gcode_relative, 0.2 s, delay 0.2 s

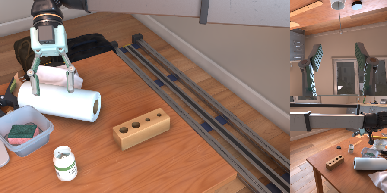R 824 -430 209, 29 71 -64, -92 38 0, 60. Camera 953 160 655, -40 -66 -64, -85 52 0

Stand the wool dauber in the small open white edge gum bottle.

M2
